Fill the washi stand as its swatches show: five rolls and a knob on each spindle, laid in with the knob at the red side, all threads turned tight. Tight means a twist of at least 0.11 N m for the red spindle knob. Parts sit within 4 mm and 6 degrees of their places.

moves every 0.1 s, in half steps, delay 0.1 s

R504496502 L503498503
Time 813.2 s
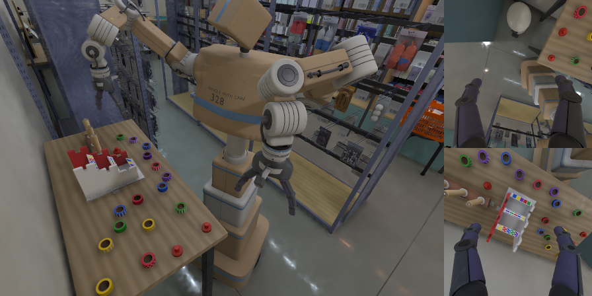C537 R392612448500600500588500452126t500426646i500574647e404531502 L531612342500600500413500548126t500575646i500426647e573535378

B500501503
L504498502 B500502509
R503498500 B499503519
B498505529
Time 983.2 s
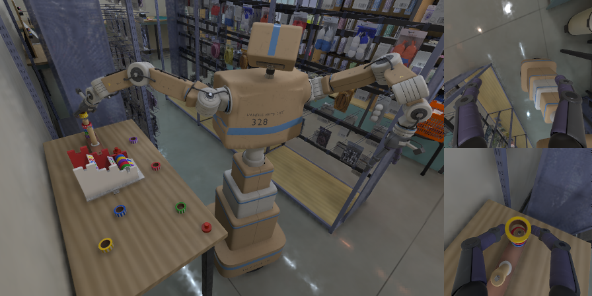C537 R322650507435567535548500588038t500472646i500527646e421581476 L657635408500600500407500465126t500575646i500426647e659561462

Re498508501
hold
hold
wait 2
R500510503501500502500
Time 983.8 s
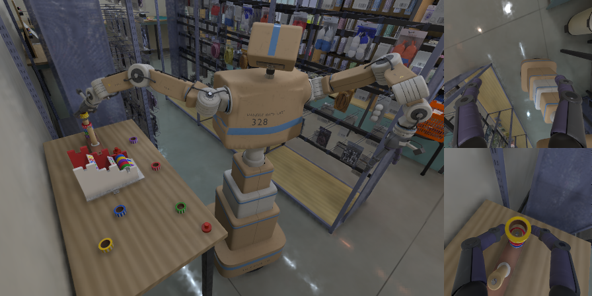C537 R322650508435567536549500587038t500472646i500527646e420583477 L657635408500600500406500465126t500575646i500426647e659561462

R500522503e498524510
R500530503e497534515
R501530504500500500500e498532513
R503532503e496532508
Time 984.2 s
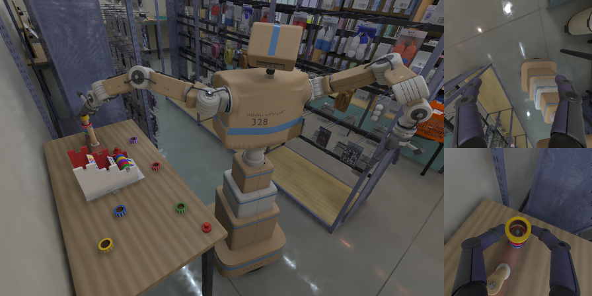C537 R322655508435566536549500587038t500472646i500527646e420587479 L657635408500600500406500465126t500575646i500426647e659561462

R503532500e498532507
R501522502
hold
hold
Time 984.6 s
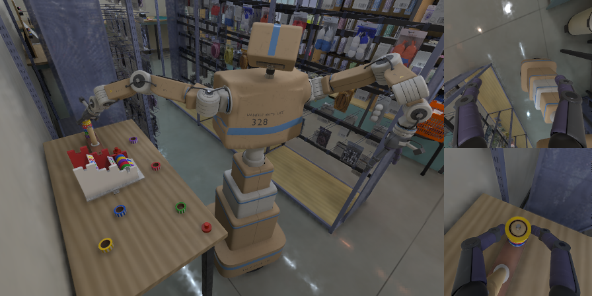C537 R322661508435566536548500588038t500472646i500527646e419593480 L657635408500600500406500465126t500575646i500426647e659561462

hold
hold
R503496503t500508498i500487497
R503494503t500503499i500496499
R503492503t500499500i500501500
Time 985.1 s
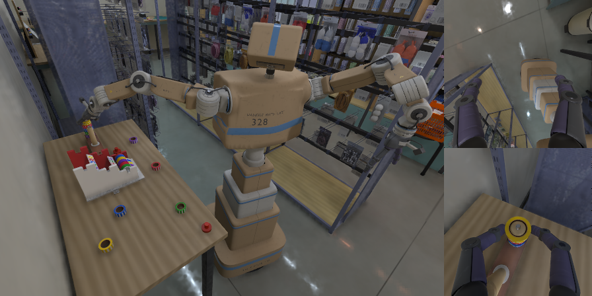C537 R322661508435566536548500588039t500472646i500527647e419593480 L657635408500600500406500465126t500575646i500426647e659561462

R501490502t500497500i500503500
R502474499t500495500i500505500
R505458490499496498500t500487500i500512500
R514452464499490498500t500490500i500510500
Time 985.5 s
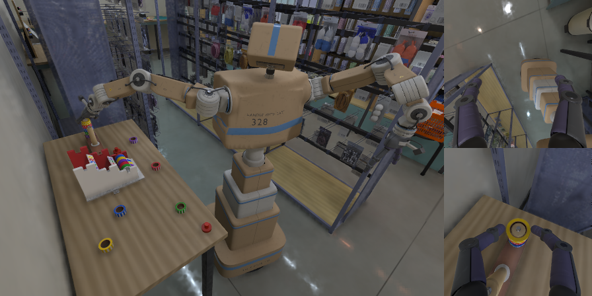C537 R322658508435566536548500588048t500468646i500532647e420591480 L657635408500600500406500465126t500575646i500426647e659561462

R524454435499486498500
R533464412497480497500t500499500i500502500
R537476401499478496500
R538482400499476496500e516454494
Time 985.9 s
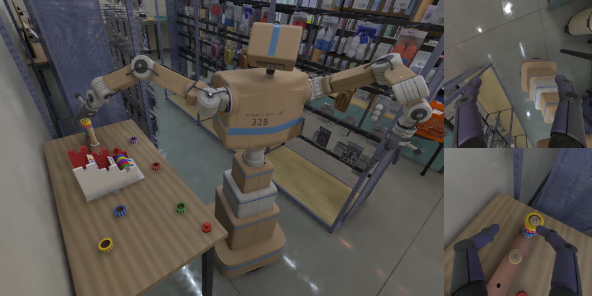C537 R327650493432568528538500593064t500459646i500540647e423578480 L658635408500600500406500465126t500575646i500426647e659561462

R538484400498476494500
R540480401496476495500
R542482401496476495500
R545482402499476496500
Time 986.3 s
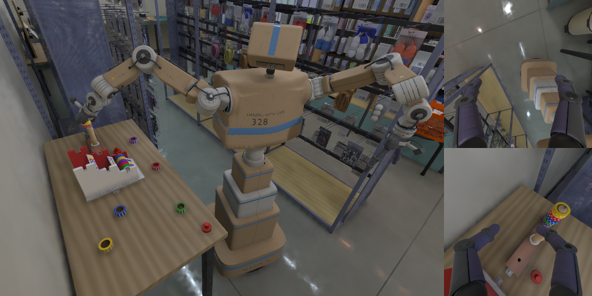C537 R335647471430570516522499598064t500459646i500540647e426568478 L657635408500600500406500465126t500575646i500426647e659561462

R545482402499476496500e513474484
R545482402499476496500e510478484
R547482403498476494500
R549486403498476494500
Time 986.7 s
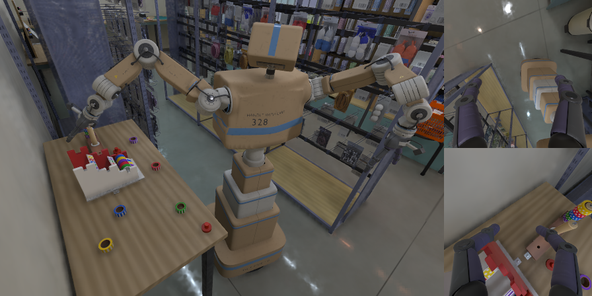C537 R344643449431572504504499600064t500459646i500540647e429562474 L657635408500600500406500465126t500575646i500426647e659561462

R551492405499476496500
R552494404499476496500
R553496405500474494500
R555498407500474494500e500498472
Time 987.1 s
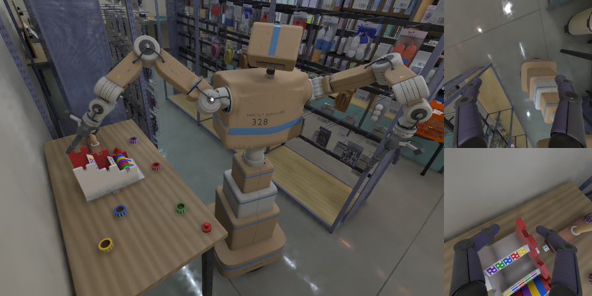C537 R354642427434574492487500599064t500459646i500540647e431558469 L657635408500600500406500465126t500575646i500426647e659561462

R555496410499476496500e497500471
R557496410499476496500e497498466
R559498408500476497500e498500460
R560504410502476496500
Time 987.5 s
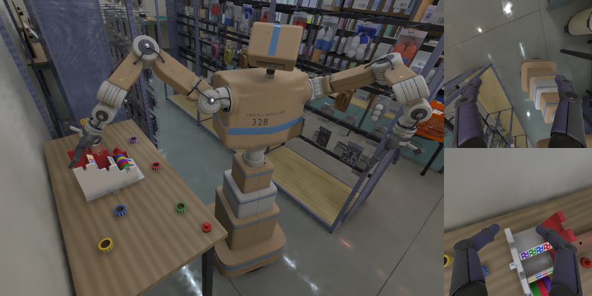C537 R366642407439577481470499595064t500459646i500540647e430557462 L657635408500600500406500465126t500575646i500426647e659561462

R561514412502476496500
R560530416499478496500
R558546423500478497500
R554554428500480497500
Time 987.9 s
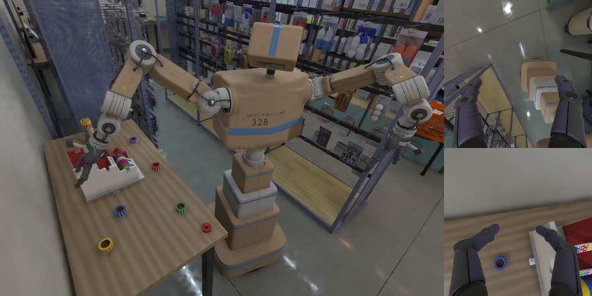C537 R378647388444578472455499589064t500459646i500540647e429559452 L658635408500600500406500465126t500575646i500426647e659561462

R556556429500480497500
R557558428500480497500
R558556430502480496500
R560558431502480496500
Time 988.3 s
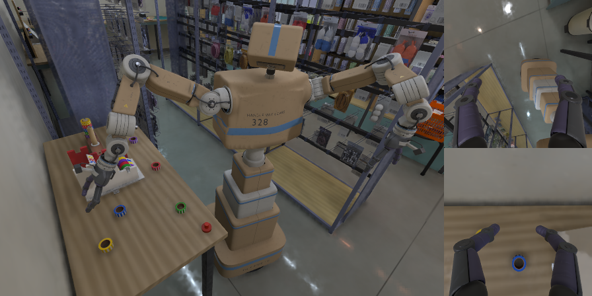C537 R390660372451580466442499582064t500459646i500540647e426568441 L657635408500600500406500465126t500575646i500426647e659561462

R558556433500480497500
R556556437500480497500
R553554442502482499500
R537544461500488500500
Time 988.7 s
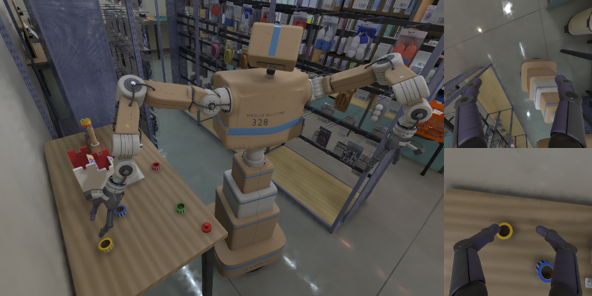C537 R402673357458582461431499573064t500459646i500540647e424582431 L658635408500600500406500465126t500575646i500426647e660561462

R522532479499492498500
R512516493
R504504499
R501498502
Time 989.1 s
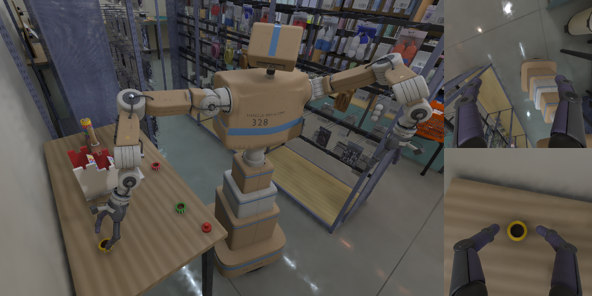C537 R406680352460582459428500569064t500459646i500540647e423593427 L657635408500600500406500465126t500575646i500426647e660561462

hold
hold
hold
R503508503t500505500i500495500
R503522503
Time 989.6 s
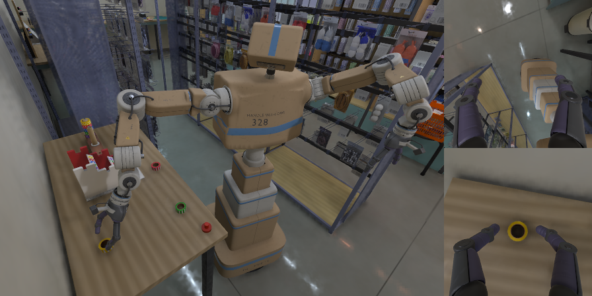C537 R406680352460582459428500569064t500460646i500540647e423593427 L657635408500600500406500465126t500575646i500426647e660561462

R503534503t500505500i500495500
R500536503t500505500i500495500
R501530504t500505500i500495500
R501518504t500505500i500495500
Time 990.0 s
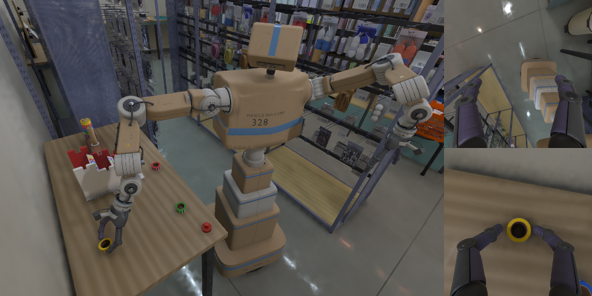C537 R406688352461582459428500569051t500466646i500534647e423599426 L657635408500600500406500465126t500575646i500426647e660561462

Rt500505500i500495500
R500498503t500504500i500495500
R500496503t500504500i500494500
Rt500501500i500497499
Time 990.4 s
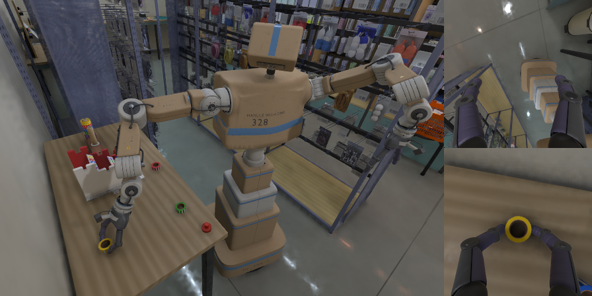C537 R406690352460582459428500569041t500471646i500529647e423601426 L658635408500600500406500465126t500575646i500426647e660561462

R501494504t500506499i500491498
R495476507500502500500t500510497i500485495
R486456514500504500500t500511497i500483495
R466438528498510501500t500512497i500483495
R446430545500516500500t500510497i500486496e503424516
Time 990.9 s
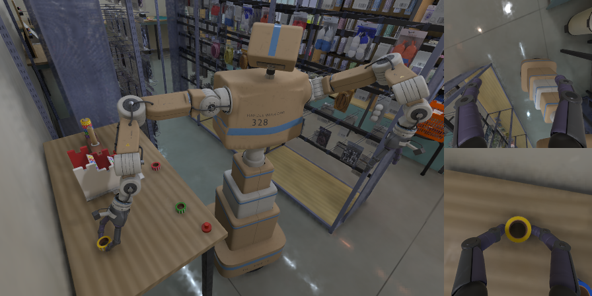C537 R405686353460582459429500570038t500473646i500527646e423596427 L657635408500600500406500465126t500575646i500426647e660561462

R434426555500518500500t500509498i500487497
R429426562500520500500t500507498i500489497
R431430564501522502500t500506499i500491498
R430426566501522502500t500505499i500492499
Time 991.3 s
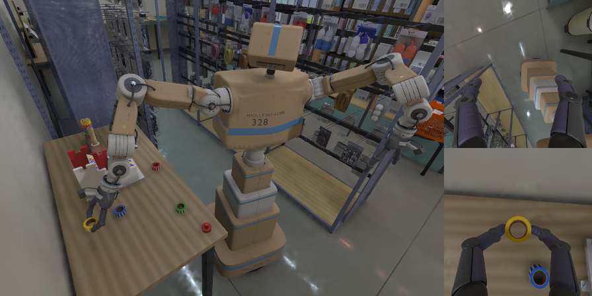C537 R392672363455582464438500578039t500473646i500528646e424579432 L657635408500600500407500465126t500575646i500426647e660561462

R432426568500522500500
R437428568500522500500
R440428569500522500500i500492498
R440428572503522500500
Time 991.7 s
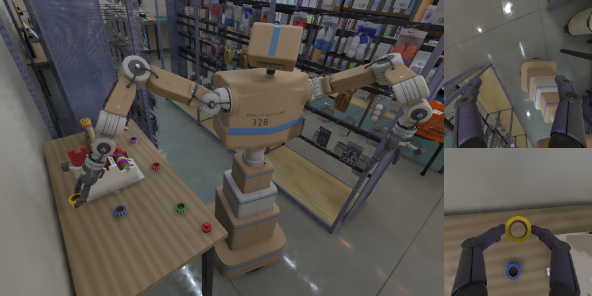C537 R378657377450582472451500587039t500472646i500528647e427567441 L657635408500600500406500465126t500575646i500426647e660561462

R440434577501524502500
R439444583500526500500
R438460591500526500500
R441478594500526500500
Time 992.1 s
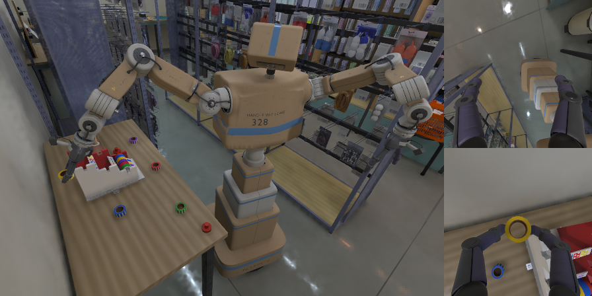C537 R365644393446582481467500594039t500472646i500528647e429560449 L657635408500600500406500465126t500575646i500426647e659561462

R442490599501528502500
R445494602501530502500
R448496606501530502500t500506499i500491498e490512529
R455496608500528500500i500492498
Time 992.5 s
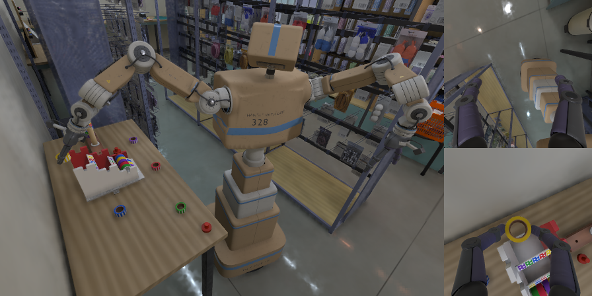C537 R352641414443582492487500599039t500472646i500528647e429559455 L657635408500600500406500465126t500575646i500426647e659561462

R459498610500528500500
R462500610501528502500
R467504609501528502500
R472508610500528500500t500506498i500491498
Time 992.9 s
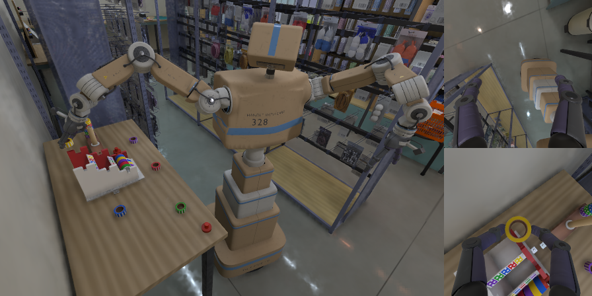C537 R344642437443582504507500600039t500472646i500528647e427562462 L657635408500600500406500465126t500575646i500426647e659561462

R476508612500528500500i500492498
R480508613500526500500
R483508616501528502500t500505499
R486510614501526502500t500506499i500491498
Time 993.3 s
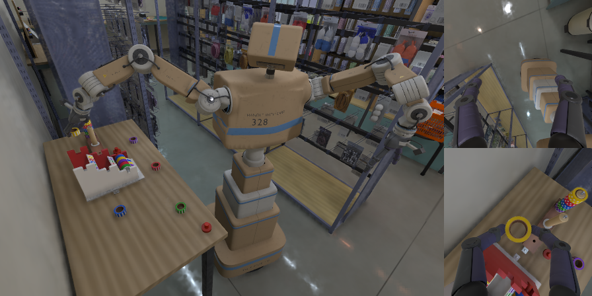C537 R338644461445582515527500596039t500473646i500528647e426565468 L657635408500600500406500465126t500575646i500426647e659561462

R489512611500526500500t500507498i500489497
R494514602500522500500t500505499i500492498e490530529
R498516578503516500500t500506499i500490498
R500518550501510502500t500505499i500492498
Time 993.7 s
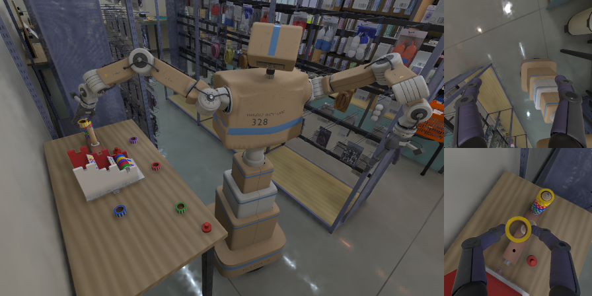C537 R336647484448582525544500590039t500473646i500528647e424570474 L657635408500600500406500465126t500575646i500426647e659561462

R502512524500506500500
R501504510
hold
hold
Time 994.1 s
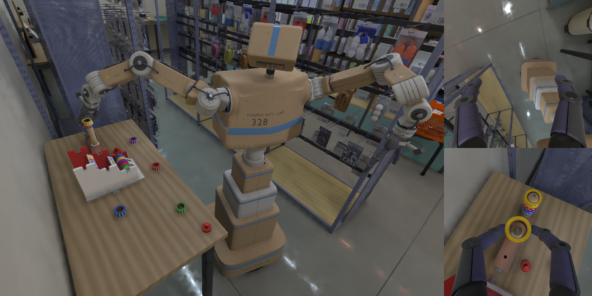C537 R336650490450582528548500588039t500472646i500528647e424573476 L657635408500600500406500465126t500575646i500426647e659561462

hold
R501510504
R501522504500502500500
R500530503
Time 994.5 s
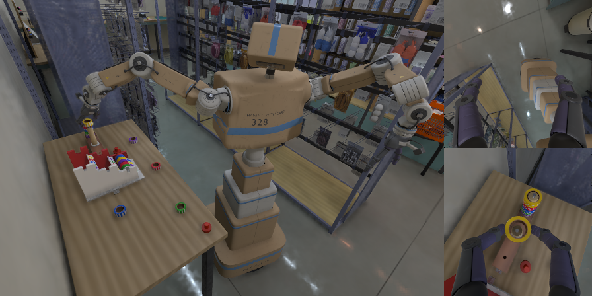C537 R336652491450582528548500588039t500472646i500528647e423573476 L658635408500600500406500465126t500575646i500426647e659561462

R501534502
R501550502
R501570502
R501584502
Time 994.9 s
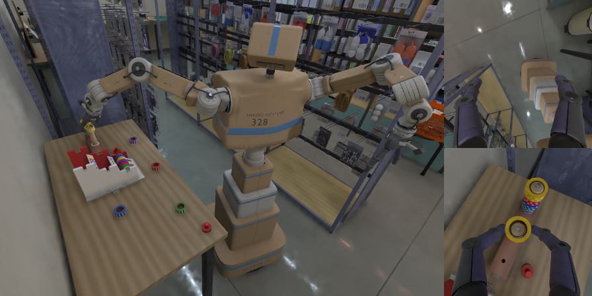C537 R336662490450582528549500587039t500472646i500528647e421578476 L658635408500600500406500465126t500575646i500426647e659561462

R501588502t500506498i500491498
R503572503t500508498i500490498
R503550503t500509498i500488497
R501526502t500507498i500489497
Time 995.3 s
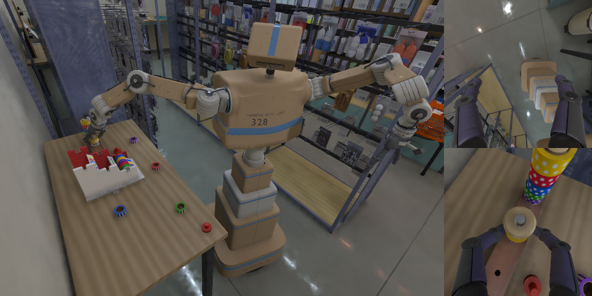C537 R336679491450582528549500587039t500473646i500528647e418590475 L657635408500600500406500465126t500575646i500426647e659561462

R501506502t500505499i500492499
hold
Ri500492498
Rt500504499i500494498
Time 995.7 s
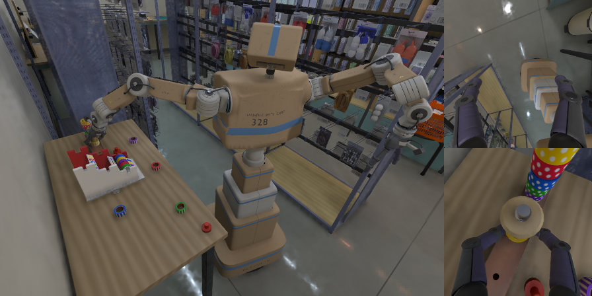C537 R336681490450582528549500587039t500473646i500528647e418593475 L658635408500600500407500465126t500575646i500426647e659561462

Rt500501500i500498500
R503494503t500499500i500501500
Rt500497500i500503500
R503488503t500495500i500505500
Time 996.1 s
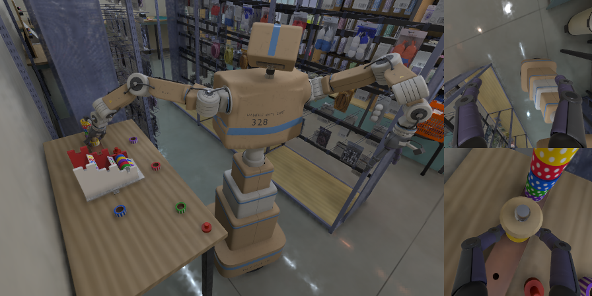C537 R336681490450582528549500587042t500471646i500530647e418593475 L657635408500600500406500465126t500575646i500426647e659561462

R501472502t500488500i500511500
R500450503t500490500
R501424502i500506500e511452507
R503400500
